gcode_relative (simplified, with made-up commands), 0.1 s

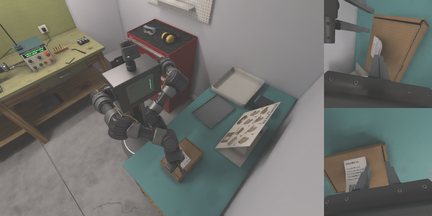R 656 -132 133, 8 8 -99, 11 -99 -7, 35. L 574 -62 136, 73 7 -68, -68 -7 -73, 0. Base. Camera 872 -365 1098, -50 36 -79, 62 78 -3

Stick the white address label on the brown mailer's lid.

T1 G91 G1 X-1.4 Y18.7 Z-7.7 A-1.0 B-0.1 C-0.2 S35.0
T2 G91 G1 X-2.1 Y-0.1 Z-7.7 A0.0 B0.0 C0.0 S0.5
